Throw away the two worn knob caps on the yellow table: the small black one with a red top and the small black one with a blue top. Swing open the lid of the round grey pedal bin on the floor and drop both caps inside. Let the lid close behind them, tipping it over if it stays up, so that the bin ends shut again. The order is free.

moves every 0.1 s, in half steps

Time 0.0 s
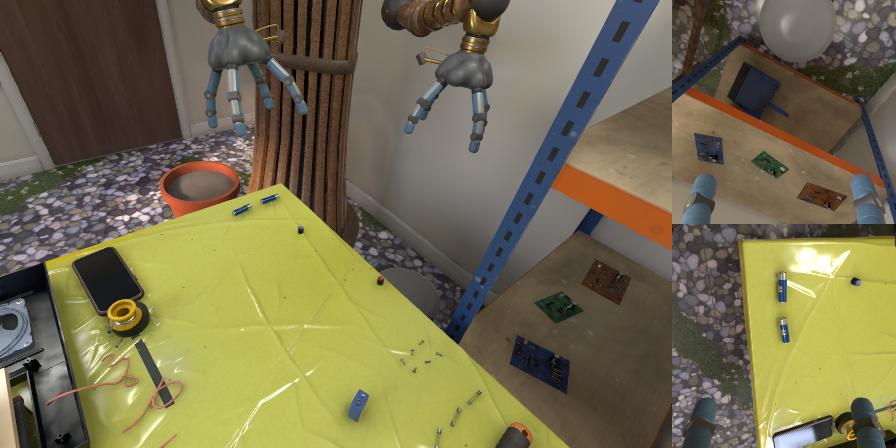C540 R462587448526595484488486402195t500390679i609500679m500609679r391500679e415551555 L579591462494599487466510593196t500610679i610500679m500390679r390500679e553546567

R499498502 L499498502
Lt500491504i495500502m500505502r505500502
Lt500455512i483498507m500517507r517499507
Lt500417508i445496512m499555512r555498512
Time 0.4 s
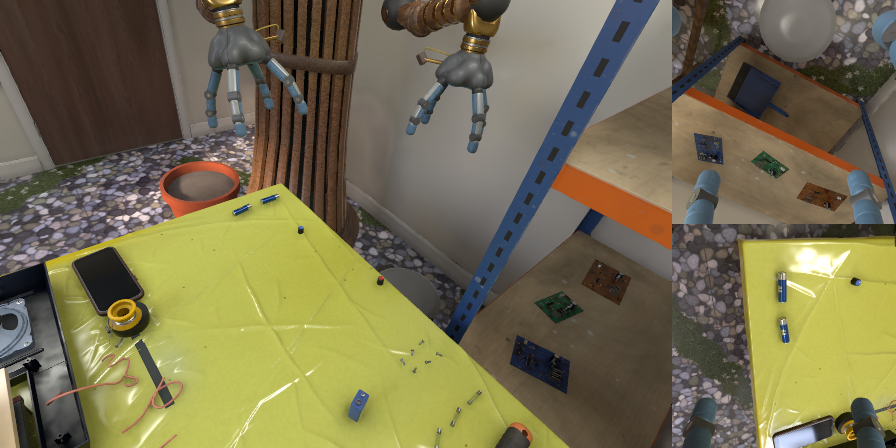C540 R462587448526595484488486402195t500390679i609500679m500609679r391500679e415551554 L579591462494599488466510593163t500582688i600499683m500400683r400500683e553546567

Lt500392487i433495509m499567509r567497509
Lt500409472i437497502m499563502r563497502
Lt500448475i465498498m500535498r535498498
Li492499500m500507500r507499500
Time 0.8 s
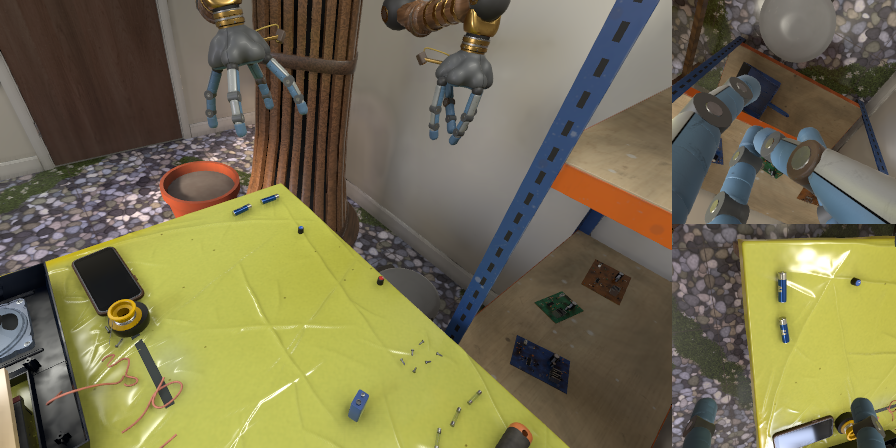C540 R462587448526595484488486402195t500390679i609500679m500609679r391500679e415551554 L579591462494599488466510593000t500478665i533495689m499467689r467496689e553546567

Lt500494495i501500500m500499500r499500500
Lt500504503i496502490m500506491r504502490
Lt500513509i492504469m501508468r508503469
Lt500519513i500505449m501502450r500503449
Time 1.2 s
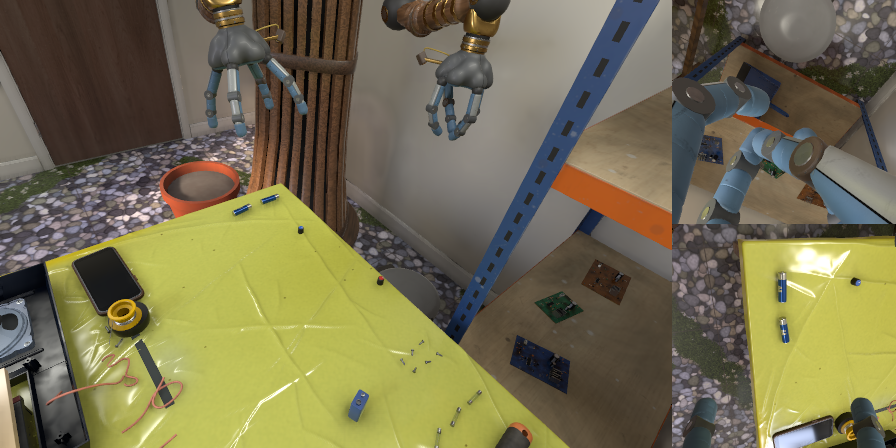C540 R462587448526595484488486402195t500390679i609500679m500609679r391500679e415551554 L579591462494599488466510593000t500479665i524498670m499469675r476499669e553546567

Lt500516510i508503455m501496456r493502455
Lm501504467r490501474
Lt500509504i505500491m500496492r495500491
Lt500506503i503500497m500496496r497500497
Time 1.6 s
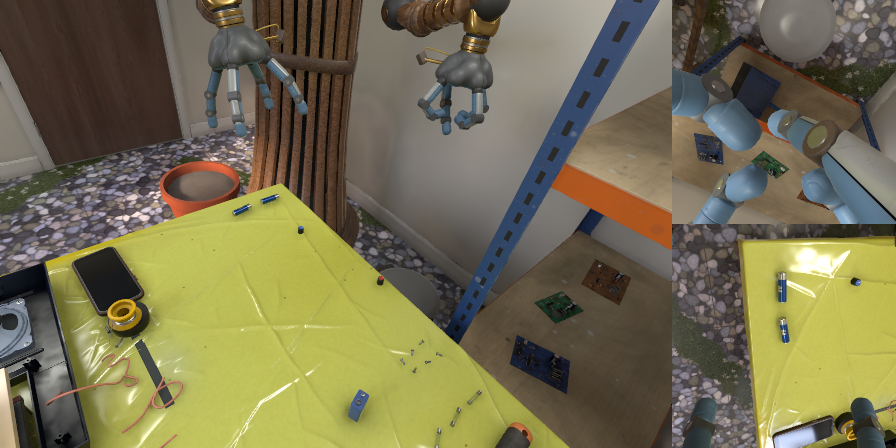C540 R462587448526595484488486402195t500390679i609500679m500609679r391500679e415551554 L579591462494599488466510593010t500498677i533500633m500468636r467500633e553546567

Lm500497496
R484500500500504500500 L493510508498500499500m500498496
R463500493500510500500 L487528518497498498500
R441498487498514499500 L484544528494498494500
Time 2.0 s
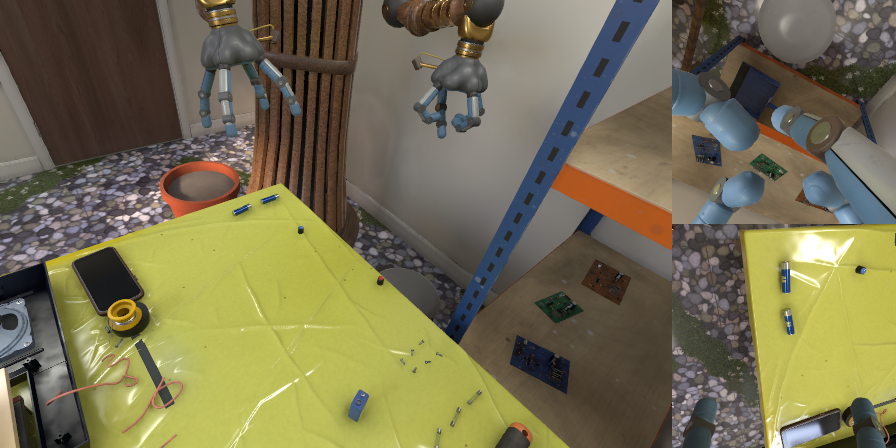C540 R457587446525595482483486402195t500390679i609500679m500609679r391500679e415551555 L578596464495599486465511593015t500500679i534500632m500466632r466500632e554545571

R423498481498518499500 L480558535492498493500
R410498481500522500500 L477570540491496495500
R403500479500526500500 L473576542491496495500
R401500480500526500500 L472580544490496494500
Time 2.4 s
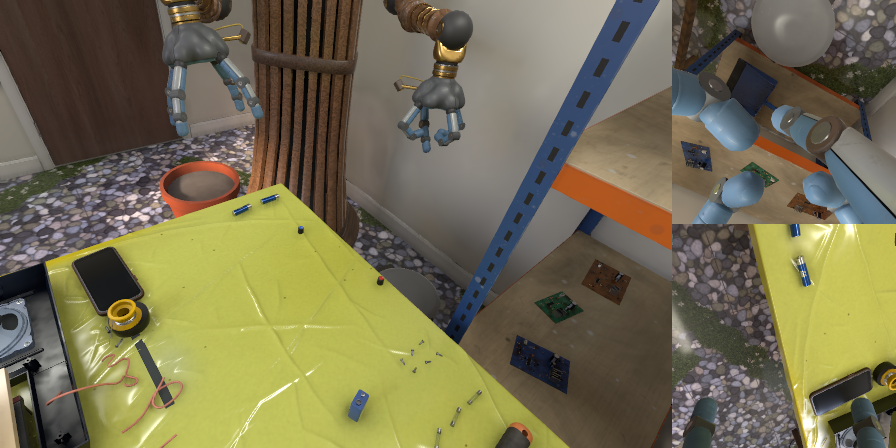C540 R437587441523595478466486407195t500390679i609500679m500609679r391500679e414551556 L573612472500598481464518591015t500500679i534500632m500466632r466500632e555539586

R400500486499526502500 L474580545491498492500
R400498494499526502500 L474580545491498492500
R400498498499526502500 L474580545490496494500
R400500503502524501500 L474580545490496494500e489478540
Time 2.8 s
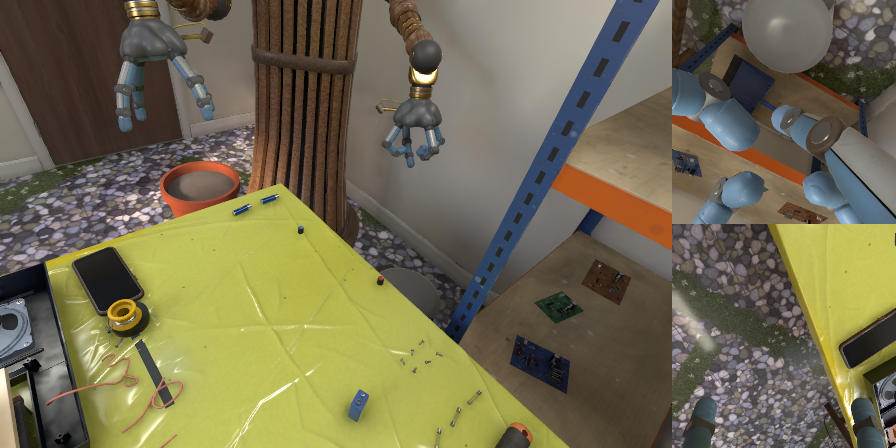C540 R415587439518595474449486415195t500390679i609500679m500609679r391500679e413551556 L567630481506596474462526589015t500500679i534500632m500466632r466500632e553534598

R399500507502524501500 L473580544490496494500
R402498511499526502500 L475578543491496492500
R403498516499526502500 L475576543491498492500
R408500519499524502500 L476572542491498495500
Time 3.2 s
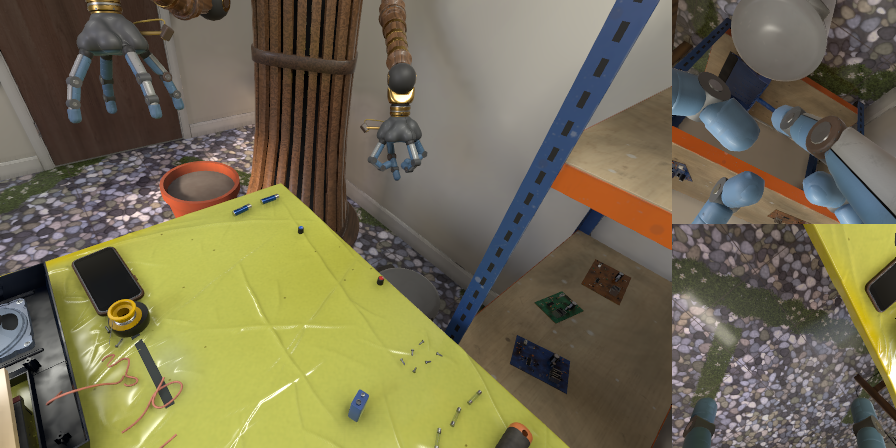C540 R393587441513595471434487426195t500390679i609500679m500609679r391500679e413551556 L562648490512594468462534586015t500500679i534500632m500466632r466500632e548531603

R417500520499522502500 L479566536493498496500
R431498520499518502500 L482556531494498494500
R442498517502516501500 L485546526494498494500
R453500514502514501500 L488538521495498497500
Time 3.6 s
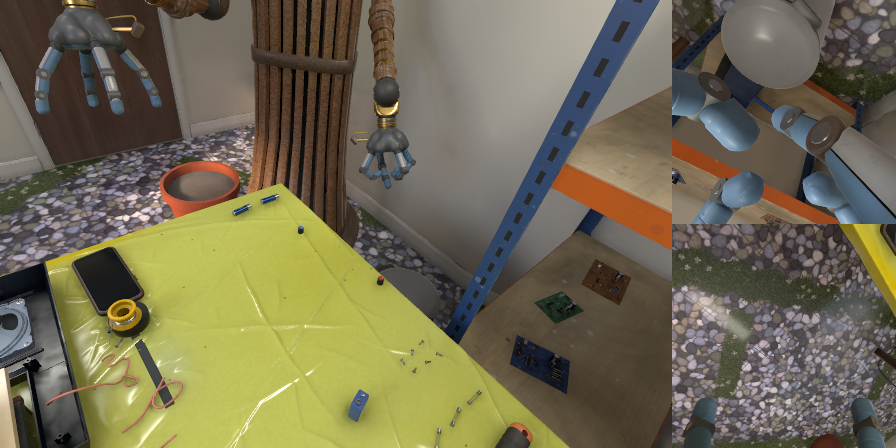C540 R378587445509595470424487436195t500390679i609500679m500609679r391500679e412551557 L558659496516592464462540584015t500500679i534500632m500466632r466500632e540531603

R464500511499510502500 L490530517497498498500
R477498508499506502500 L496520511
R491498504 L499508506
hold
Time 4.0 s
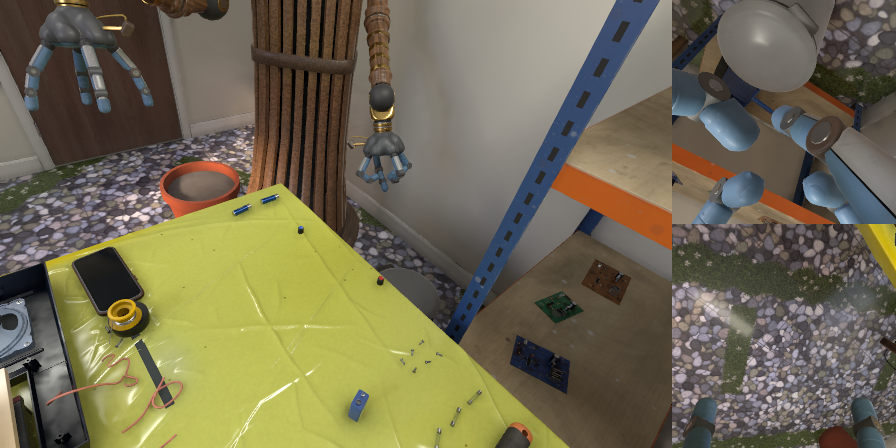C540 R373587446507595470422486439195t500390679i609500679m500609679r391500679e412551557 L557663498517591463462541583015t500500679i534500632m500466632r466500632e537532603

hold
hold
hold
R501498503
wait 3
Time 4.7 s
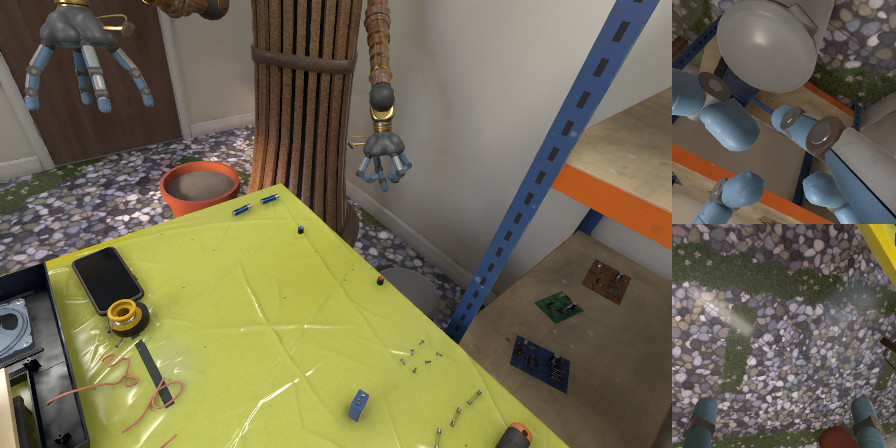C540 R373587446507595470422486439195t500390679i609500679m500609679r391500679e412551557 L557663498517591463462541583015t500500679i534500632m500466632r466500632e538532603

R502500501 L502502501
R502510501e497512501 L502512501e504512500
R501524503e497526501 L501524503e503524502
R501534503e500538500 L499534502e501536503
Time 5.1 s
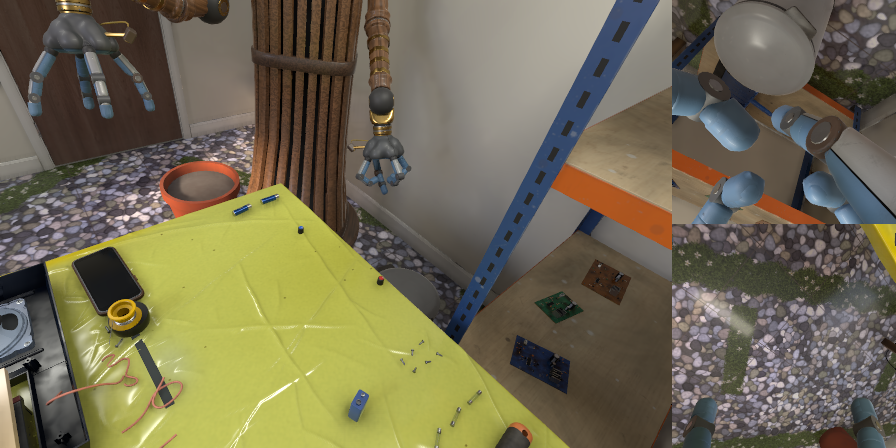C540 R373591446507595470422486439195t500390679i609500679m500609679r391500679e412554557 L557667498517591463462541583015t500500679i534500632m500466632r466500632e538534603

R501542503e500542500 L500542500e500542500
R502552501e501542503 L500552500e499546495
R502546501e499540502 L502548501e499544497
R500542500e500540500 L502542501e500542500
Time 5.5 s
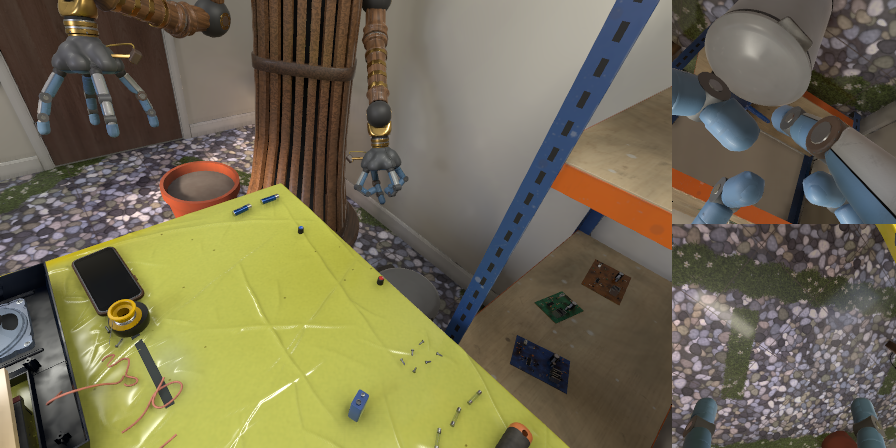C540 R373602446507595470422486439195t500390679i609500679m500609679r391500679e412563557 L557678498517591463462541583015t500500679i534500632m500466632r466500632e538544602

R500540500e500540500 L500540500e500540500
R501536503e500540500 L500538500e500540500
R501536503e500540500 L500538500e499540502
R501540503e500540500 L501540503e500540500
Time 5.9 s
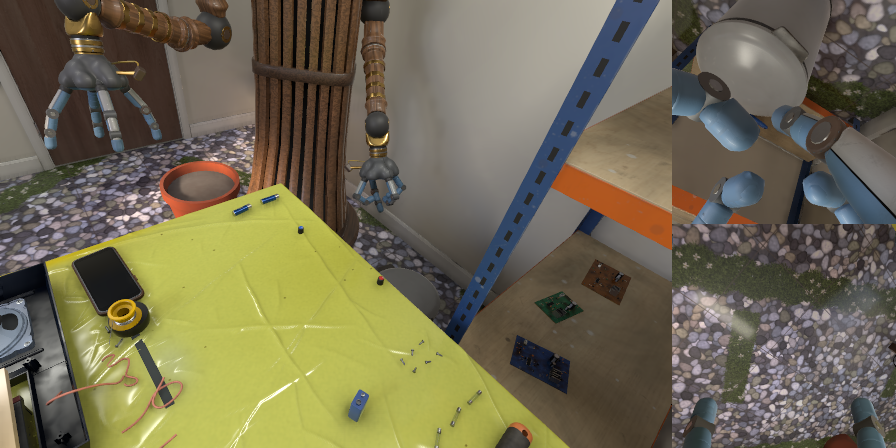C540 R373611446507595470422486439195t500390679i609500679m500609679r391500679e412572557 L557687498517591463462541583015t500500679i534500632m500466632r466500632e538553602

R502540501e500540500 L499540502e500540500
R500538500e498540499 L500538500e502540501
R500536500e499540497 L502538501e502540501
R502538501e501540498 L502538501e499540502
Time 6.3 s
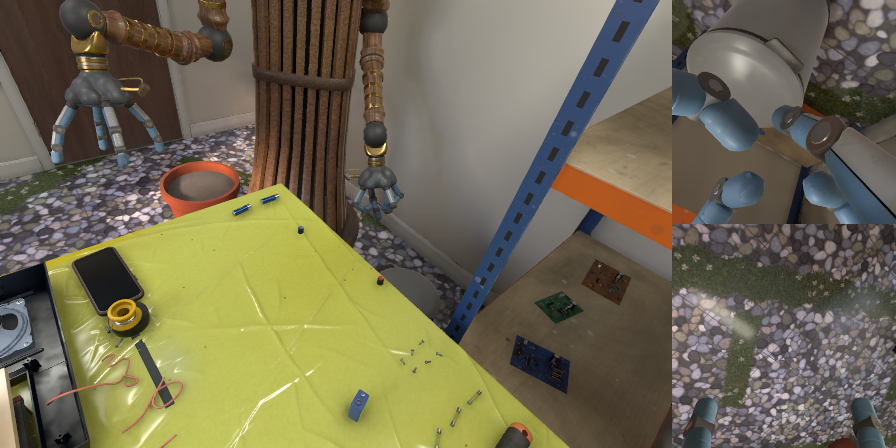C540 R373620446507595470422486439195t500390679i609500679m500609679r391500679e412581557 L557695498517591463462541583015t500500679i534500632m500466632r466500632e538562602

R501540503e500540500 L500540500e500540500
R501540503e500540500 L499540502e500540500
R500536500e499540497 L499538502e499538502
R500528500e499540495 L502530501e501536505
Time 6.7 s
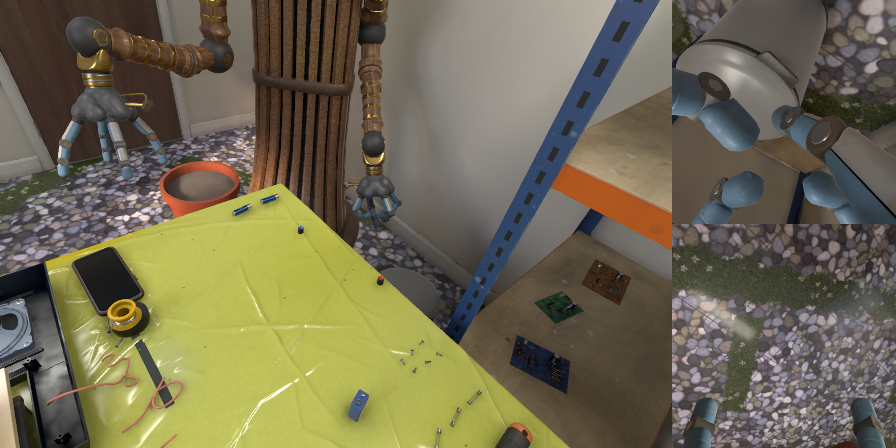C540 R373628446507595470422486439195t500390679i609500679m500609679r391500679e412590557 L557704498517591463462541583015t500500679i534500632m500466632r466500632e538571602

R502516501e500532496 L502518501e502526508
R501506503
hold
hold
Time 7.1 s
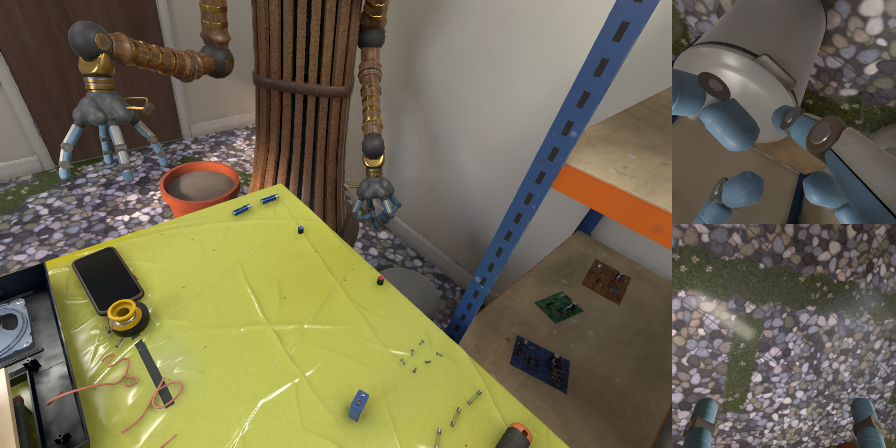C540 R373630446507595470422486439195t500390679i609500679m500609679r391500679e412594557 L557705498517591463462541583015t500500679i534500632m500466632r466500632e538574603

hold
hold
L505520496
L508542491498500499500
L512560486497500498500
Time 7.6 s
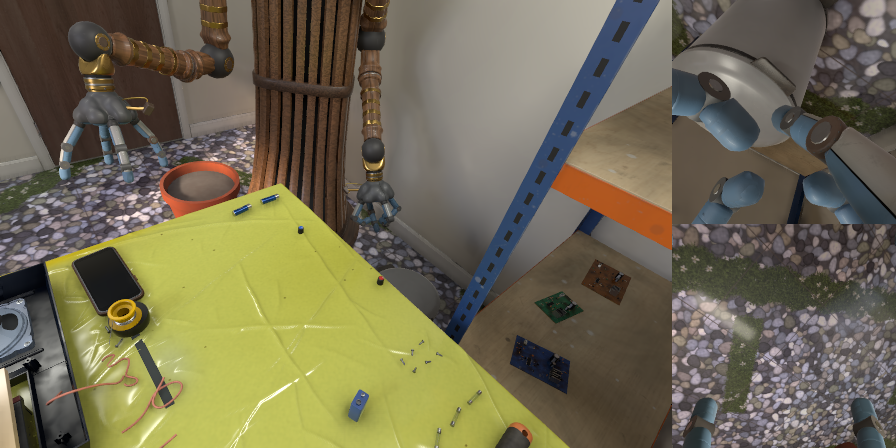C540 R373630446507595470422486439195t500390679i609500679m500609679r391500679e412594557 L558710497517591463462541583015t500500679i534500632m500466632r466500632e538576600

L515572486497500498500
L514578483496500500500
L514580483496500500500
L516580484497500498500
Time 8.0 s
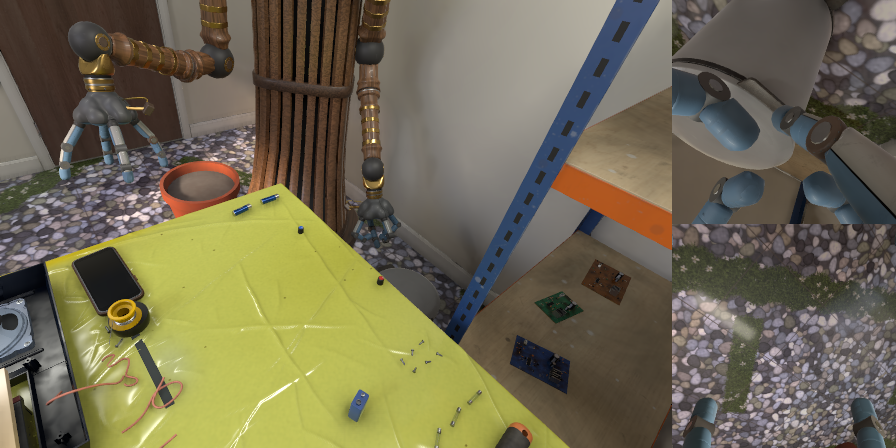C540 R373630446507595470422486439195t500390679i609500679m500609679r391500679e412594557 L561727493518590460462544581015t500500679i534500632m500466632r466500632e537584586

L517578482497500498500
L517572478497500498500
L520560472
L521540464
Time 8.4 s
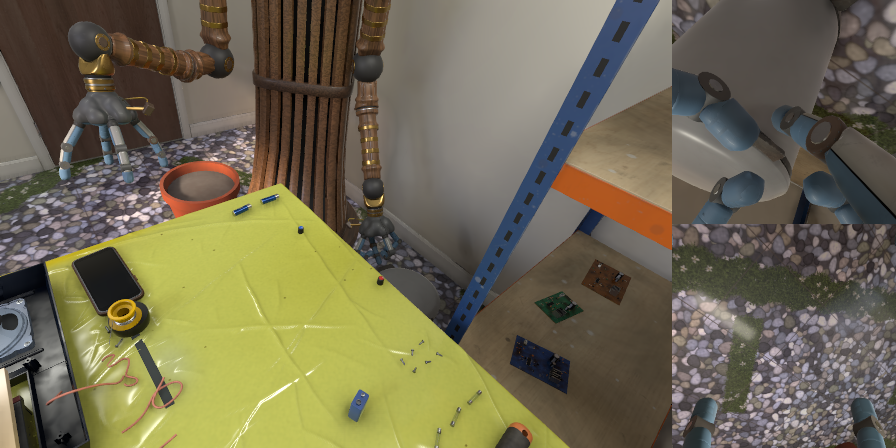C540 R373630446507595470422486439195t500390679i609500679m500609679r391500679e412594557 L566743488520588457463547580015t500500679i534500632m500466632r466500632e536591566

L518518460
L512496470
L509480484
L505468491
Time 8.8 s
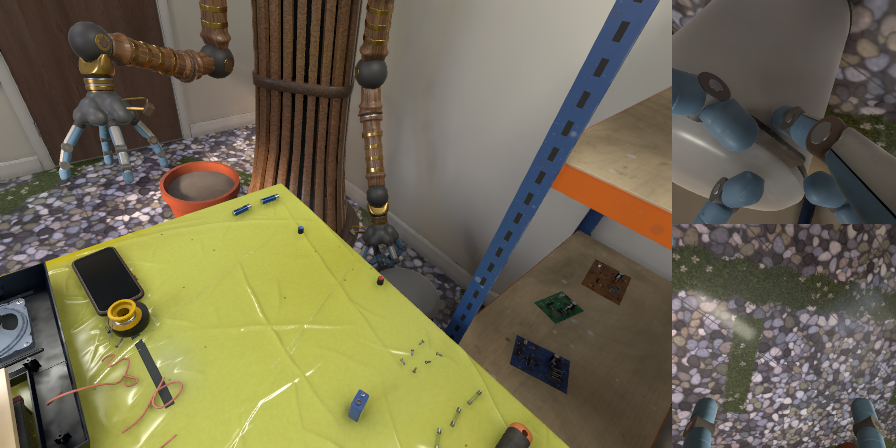C540 R373630446507595470422486439195t500390679i609500679m500609679r391500679e412594557 L569744481519588458463547580015t500500679i534500632m500466632r466500632e539592561

L503458495
L504444493
L506430490t500498499
L508420482500500500500t500497499e526480559
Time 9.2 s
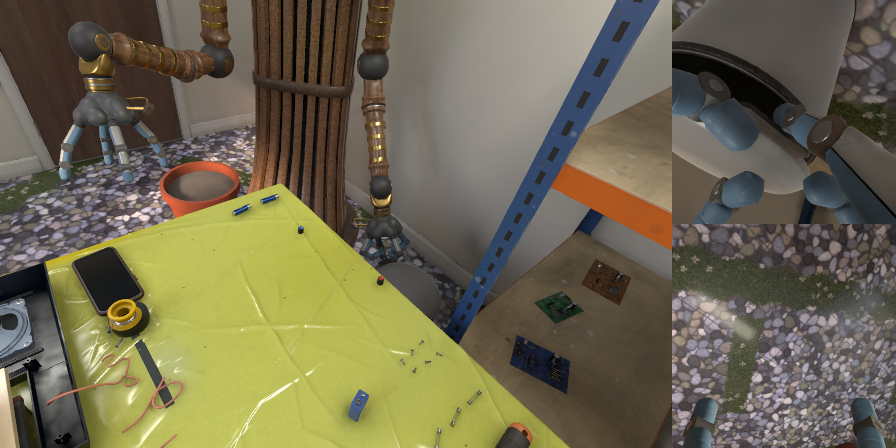C540 R373630446507595470422486439195t500390679i609500679m500609679r391500679e412594557 L569732479519589458463546581017t500502680i534500632m500466632r466500632e541589573

L511412472502500501500e531480550
L515410465t500496498
L518412460502500501500
L522416453503500502500
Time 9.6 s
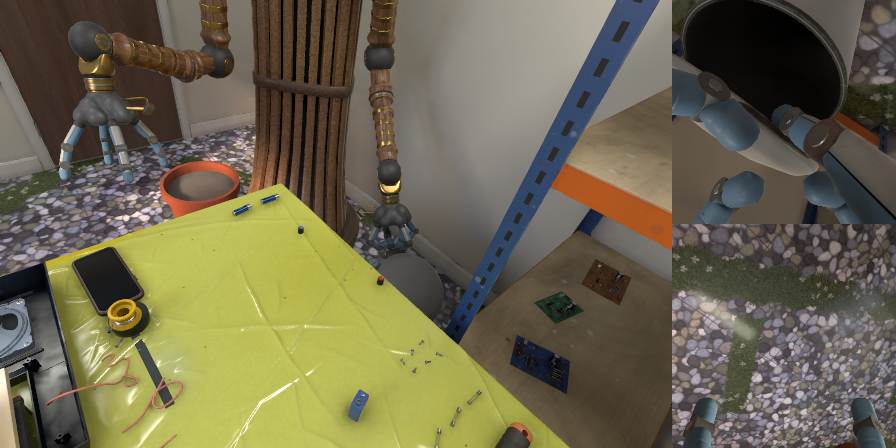C540 R373630446507595470422486439195t500390679i609500679m500609679r391500679e412594557 L572712473519590460463544581015t500500679i534500632m500466632r466500632e547585582

L525418445
L527424440502500501500
L529428436502500501500
L531434430503500502500
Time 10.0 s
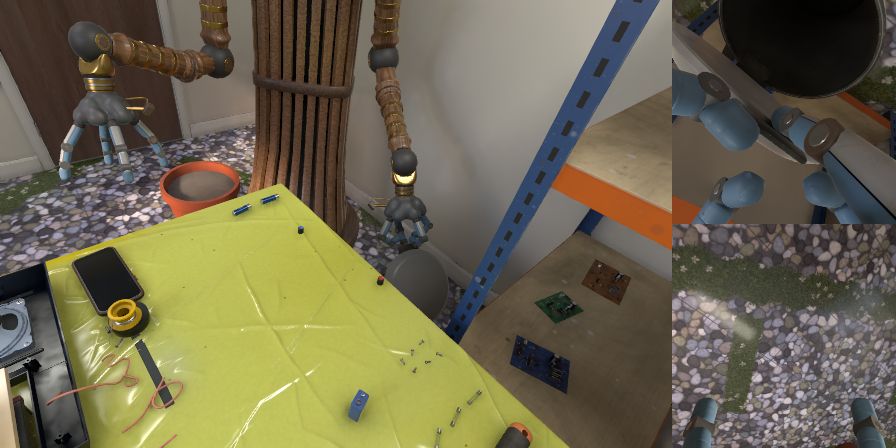C540 R373630446507595470422486439195t500390679i609500679m500609679r391500679e412594557 L578695460517591462462542583014t500500679i534500632m500466632r466500632e550586579

L533440427
L535448423502500501500
L535454423502500501500
L533462427503500499500
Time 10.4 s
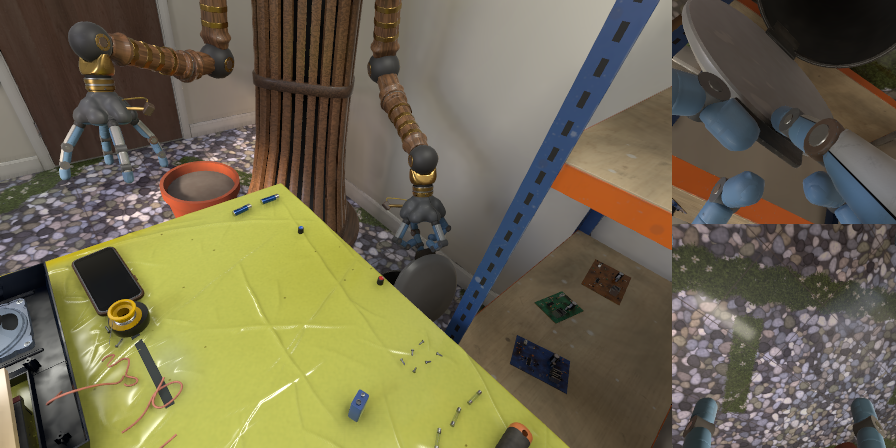C540 R373630446507595470422486439195t500390679i609500679m500609679r391500679e412594557 L585684444516592464462540584014t500499678i534500632m500466632r466500632e549590566

L530470432
L527478440
L526484446
L521488455
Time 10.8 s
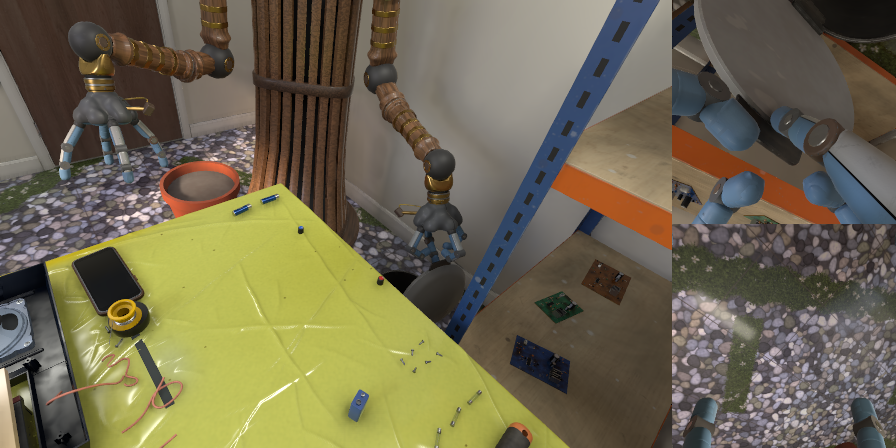C540 R373630446507595470422486439195t500390679i609500679m500609679r391500679e412594557 L592679430516592464462539584014t500499678i534500632m500466632r466500632e545593551

L516492463t500500499
L514494471t500501500
L507494483
L495484513500498500500t500501501
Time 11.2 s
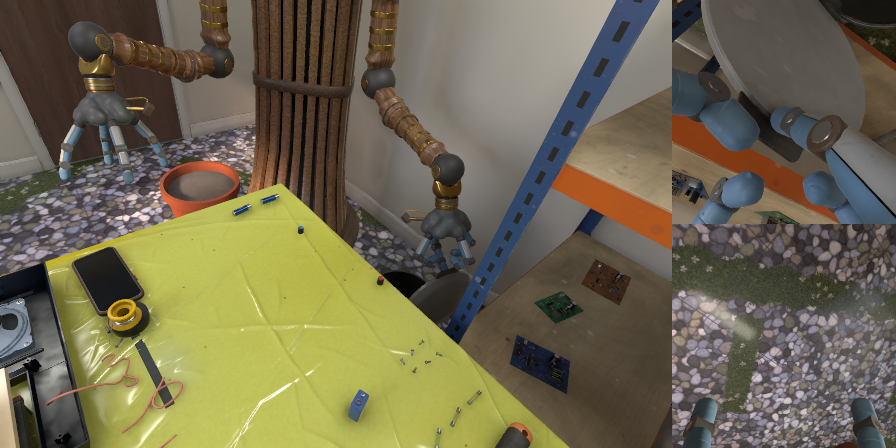C540 R373630446507595470422486439195t500390679i609500679m500609679r391500679e412594557 L595678423516592465462539584014t500499678i534500632m500466632r466500632e543594542

L483474541502498501500
L479472553
L478474547
L486486529502502501500
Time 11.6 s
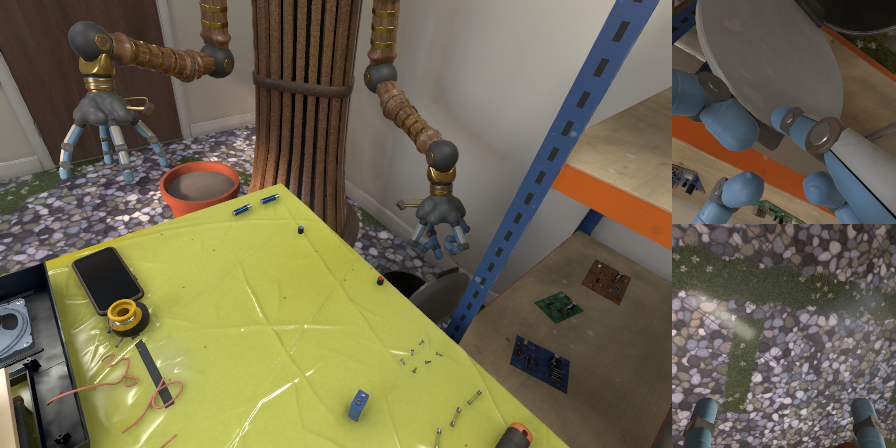C540 R373630446507595470422486439195t500390679i609500679m500609679r391500679e412594557 L591672433516592465461538584015t500500679i534500632m500466632r466500632e546592555

hold
L500500500
hold
Lt500496495i493500502r507500502
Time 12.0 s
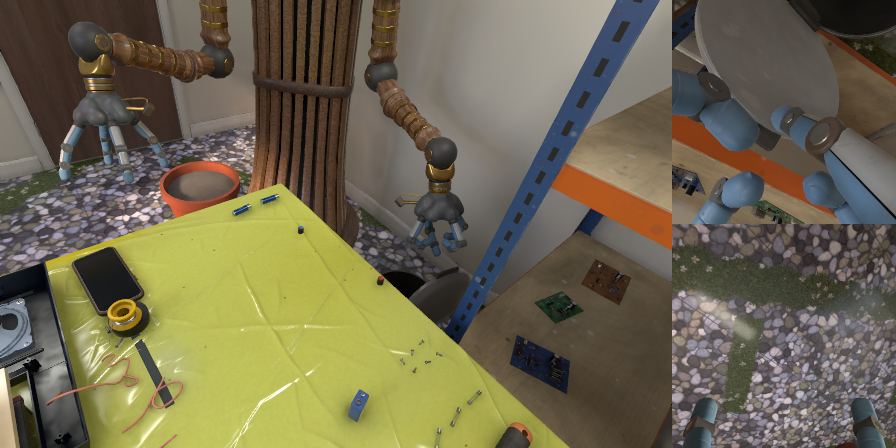C540 R373630446507595470422486439195t500390679i609500679m500609679r391500679e412594557 L590672434516593466462537585015t500500679i534500632m500466632r466500632e546592556

Lt500482485
Lt500480483i493500502r507500502
Lt500481479i493500502r507500502
Lt500487482i493500502r507500502
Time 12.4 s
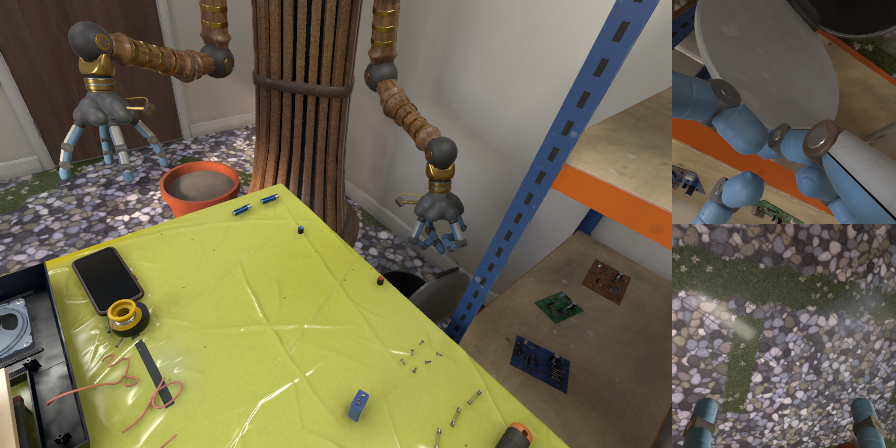C540 R373630446507595470422486439195t500390679i609500679m500609679r391500679e412594557 L590672434516593466462537584000t500479660i527500635m500466632r474500635e546592556

Lt500491483i493500502r507500502
Lt500493482i493500501r507500501
Lt500494481i493500501r507500501
Lt500494479i493500501r507500501
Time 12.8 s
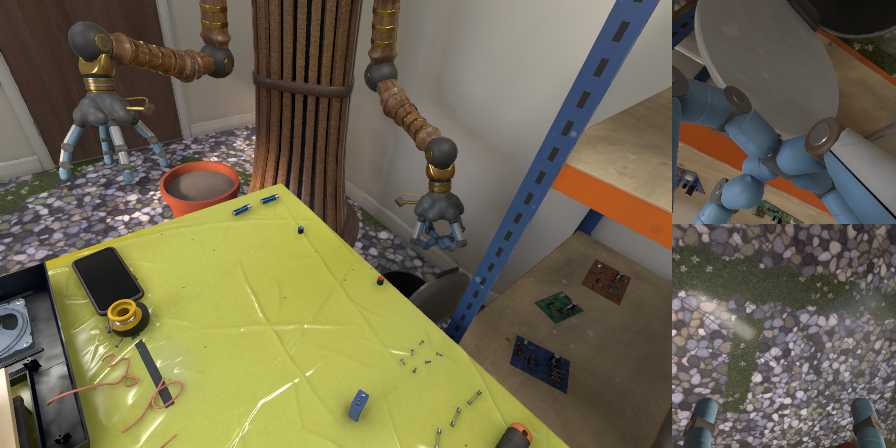C540 R373630446507595470422486439195t500390679i609500679m500609679r391500679e412594557 L590672434516593466462537585000t500472644i519500638m500466629r481500638e546592556

Lt500493479i492500501r508500501
Lt500493480i492500501r508500501
Lt500493481i492500501r508500501
Li492500501r508500501
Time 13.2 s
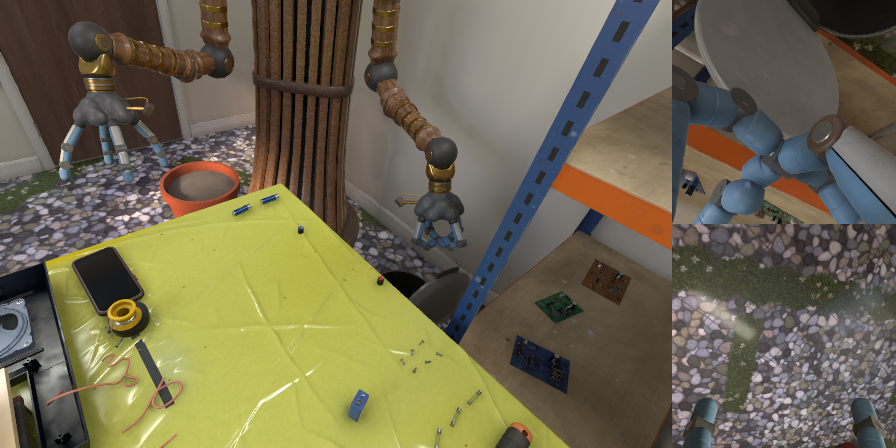C540 R373630446507595470422486439195t500390679i609500679m500609679r391500679e412594557 L590672434516593466462537585000t500473640i515500642m500466625r485500642e546592556

L498494499i492500500r508500500
L490478490i492500500r508500500
L478460478499502502500i492500500r508500500
L466440467497506501500i492500500r508499500
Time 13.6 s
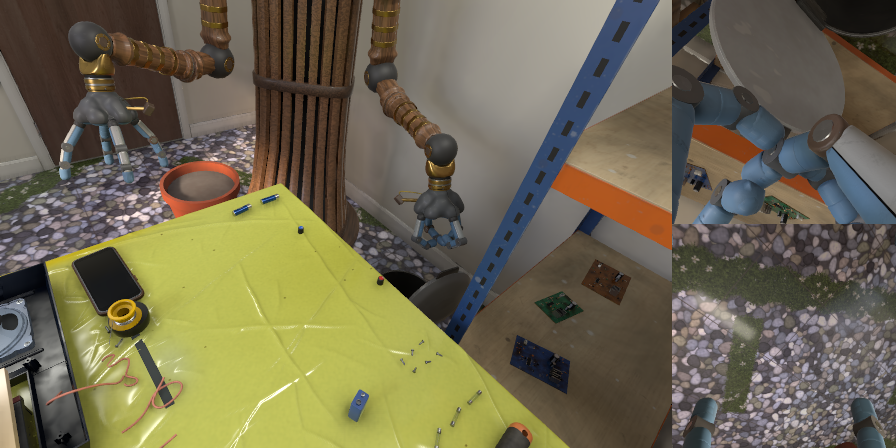C540 R374630446507595470422486439195t500390679i609500679m500609679r391500679e412594557 L588667431515593466462537585000t500473640i514500648m500467624r486501649e546592554

L458426460497506501500i492500500r508499500
L454420455499506502500i492500500r508499500
L453418453499508502500i492500500r508500500
L453416450499508502500i493500500r507500500
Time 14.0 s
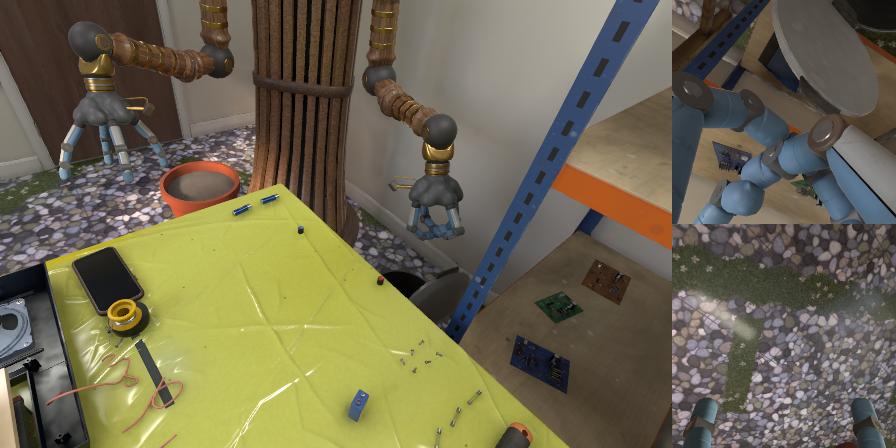C540 R373630446507595470422486439195t500390679i609500679m500609679r391500679e412594557 L578650421512592463466539586000t500473639i510501653m500466624r491500653e544593548

L453418450499508502500i494499501r506500501
L449422448501508503500i496499502r504500502
L444426445502510501500i497499503r502500503
L441432441500512500500i499500503r501500503
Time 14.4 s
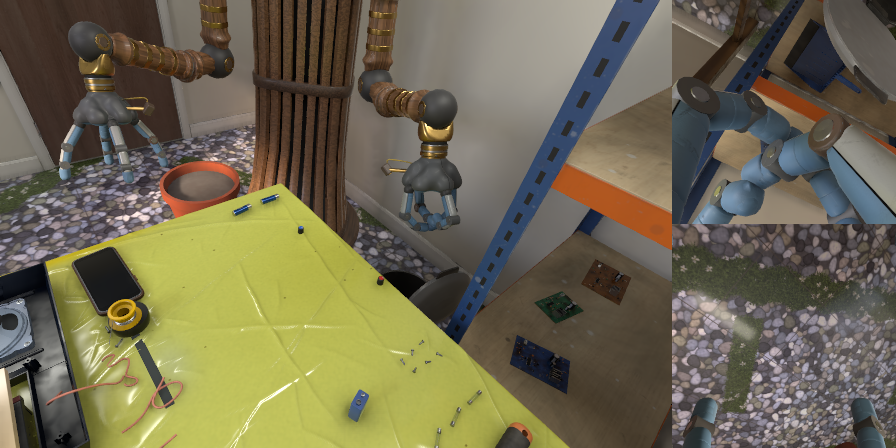C540 R373630446507595470422486439195t500390679i609500679m500609679r391500679e412594557 L566633409509592463472538588000t500473639i508500659m500466624r492500659e539594534

L441438439500514500500i500500504r500500504
L436444434503516499500i501500504r500500504
L435452433503518499500i501500504r499500504
L435460436503518499500i502500504r498500504e459480419
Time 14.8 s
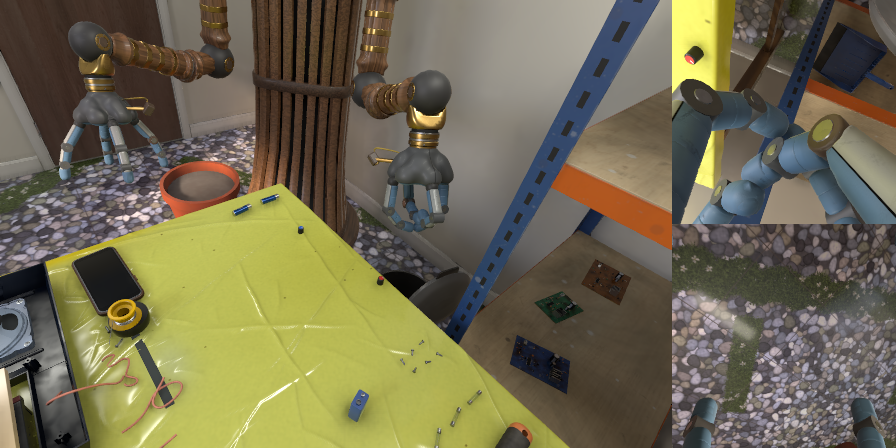C540 R373630446507595470422486439195t500390679i609500679m500609679r391500679e412594557 L552621394504593463483537591000t500473639i510500664m500467624r491500664e532591517

L441468441504518498500i503500504r497500505
L446476449504516498500t500493484i503500505r497500505
L459484456503514499500i503500504r496500505
L467488465500512500500i503500504r496500505
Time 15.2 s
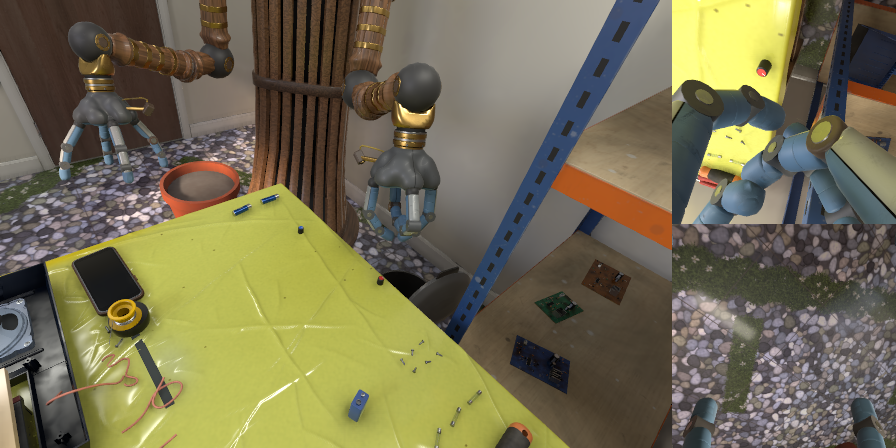C540 R373630446507595470422486439195t500390679i609500679m500609679r391500679e412594557 L540616382501594466495534594000t500473639i513500670m500467624r487500671e525587503

L477490475500508500500i504500504r495500505
L486494488500504500500t500493483i504500504r495500504
Lt500493482i504500504r495500504
Li504500504r496500504
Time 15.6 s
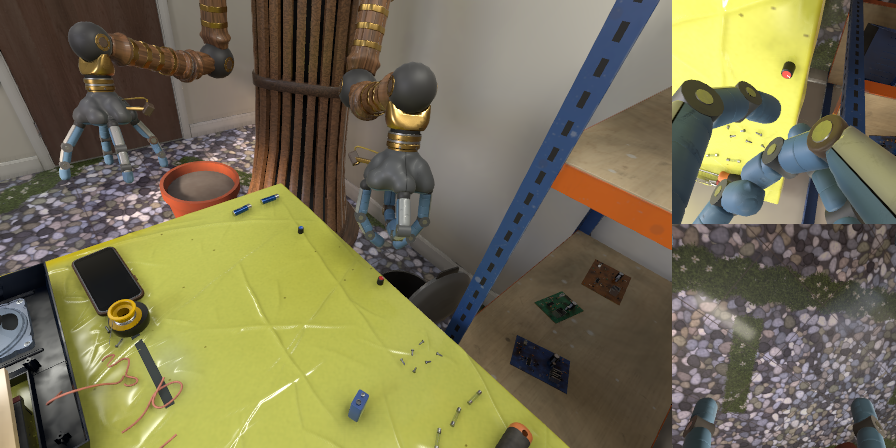C540 R373630446507595470422486439195t500390679i609500679m500609679r391500679e412594557 L537615378500594466499534594000t500473639i518500675m500466624r481500676e524585499

Li504500504r497500503
Li503500503
Lt500493483
L502502501t500493484
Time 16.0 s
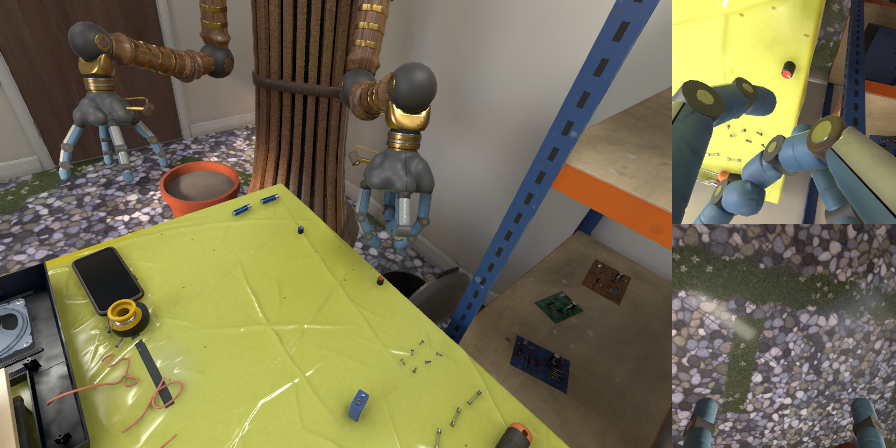C540 R373630446507595470422486439195t500390679i609500679m500609679r391500679e412594557 L537615378500594466499534594000t500473639i522500679m500467624r478500679e524585499

L499520497
L499542493t500493483
L500554488500502500500
L498556487t500493482
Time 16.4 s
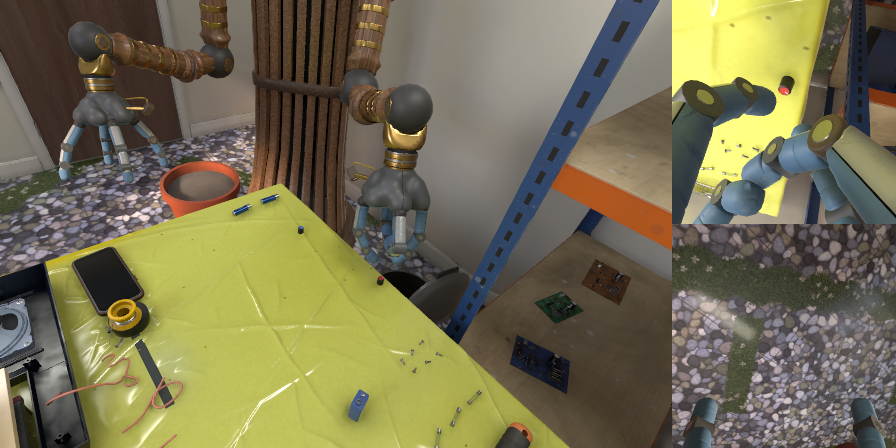C540 R373630446507595470422486439195t500390679i609500679m500609679r391500679e412594557 L537625376500594466499534594000t500473639i522500679m500467624r478500679e524586500

L498550487
L499542490
L499530493498500499500
L501520494t500492483
